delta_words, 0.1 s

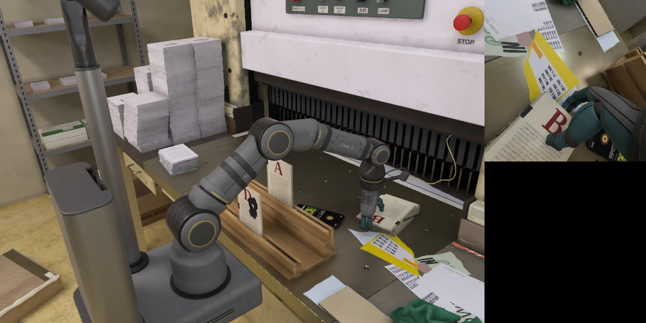R 347 651 956, 41 82 40, -59 57 -57, 54, tips 13 6 104, 17 73 105, 4 73 105. Base. Camera 1565, -3 42 91, 100 6 0

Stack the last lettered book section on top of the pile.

R left 2 up 1 near 2 tipaway 1 tipright 1 close 1t500500500i500500500m500500500 B500500500
